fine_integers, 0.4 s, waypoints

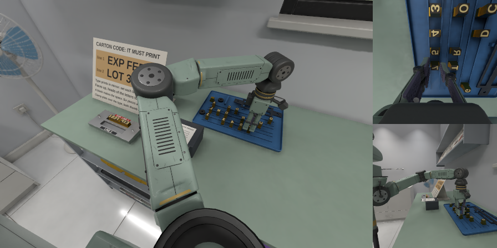R 722 -70 871, 0 0 -100, 100 -9 0, 24. Base. Head 21 46. Camera 231 28 1319, 64 24 -73, 35 -94 0
72176,-6990,87057,23179,21202,-5,2362,0,0,0,3599,8113

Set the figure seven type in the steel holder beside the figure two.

72156,-7043,86296,23317,21038,-14,1362,-1,12,0,3597,8113
